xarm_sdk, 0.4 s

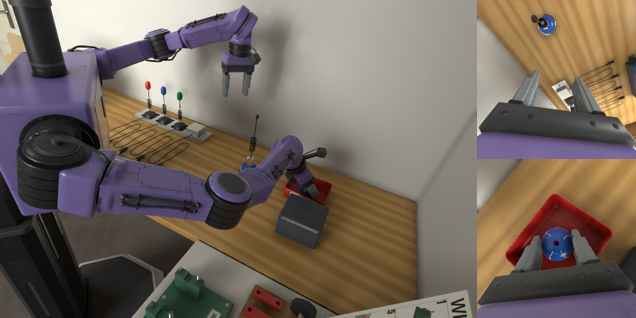R 736 -115 33, 60 -3 -80, -4 -100 0, 53. L 530 137 283, 0 0 -100, -100 2 0, 60. Base. Camera 194 -675 627, 35 74 -57, 93 -35 11
right.set_servo_cartesian([735.7, -114.9, 33.2, 179.9, -37.2, -2.3])
right.set_gripper_position(482)
left.set_servo_cartesian([530.0, 136.5, 282.8, 179.8, 0.0, -91.0])
left.set_gripper_position(539)
base.move(0.0, 0.0, 0.0)

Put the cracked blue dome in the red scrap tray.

right.set_servo_cartesian([734.9, -114.0, 22.3, 179.9, -37.3, -2.3])
right.set_gripper_position(392)
left.set_servo_cartesian([529.7, 136.5, 283.0, 179.8, 0.0, -91.1])
base.move(0.4, 0.0, 0.0)
